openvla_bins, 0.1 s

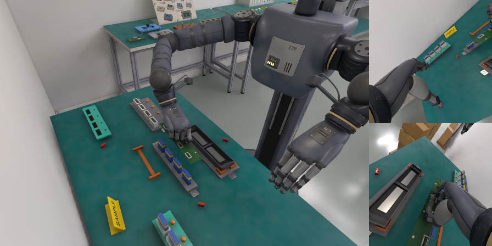R -12 59 808, -2 77 64, 55 54 -63, 10, tips 18 29 106, 18 64 108, 6 44 63, -10 42 57, -22 41 52. L 253 110 529, -1 77 64, 88 -30 37, 96, tips 15 12 123, 21 -106 124, 4 -106 125, -13 -107 122, -28 -104 102. Base. Camera 646, 1 -77 -64

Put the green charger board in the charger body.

145 129 135 128 128 128 0 128 128 128 128 128 128 128 128 128 128 128 128 128 128 128 128 128 128 128 128 128 255 128 128 128 128 128 128 128 128 128 128 128 128 128 128 128 128 128 128
